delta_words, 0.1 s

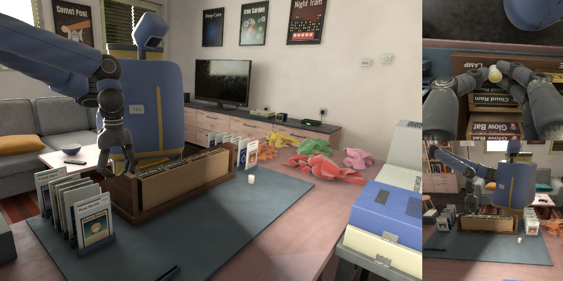R -300 374 785, 2 100 1, 66 -2 75, 9, tips 0 -16 175, 15 15 177, -15 16 177. Base. Camera 436, 1 28 96, 100 -4 0

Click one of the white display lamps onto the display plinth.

R down 7 tipaway 0 close 9t500531484i500474488m500472486 B500500500
